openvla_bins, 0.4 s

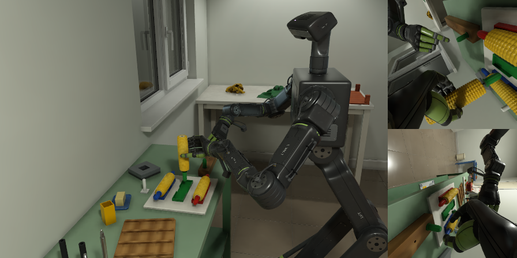R 73 101 1579, -63 74 21, 7 32 -94, 17, tips 15 24 124, 15 69 125, 6 43 74, -10 40 66, -22 39 59. L -35 99 1419, -94 18 29, -23 29 -93, 37, tips 16 -19 124, 20 -72 125, 4 -72 125, -12 -71 122, -28 -68 109. Base. Camera 743, -3 -94 -34

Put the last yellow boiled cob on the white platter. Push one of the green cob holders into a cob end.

120 143 133 128 128 128 44 128 128 128 128 128 128 128 128 128 128 128 128 128 128 128 129 134 130 128 127 130 60 128 128 128 128 128 128 128 128 128 128 128 128 128 128 128 128 128 128
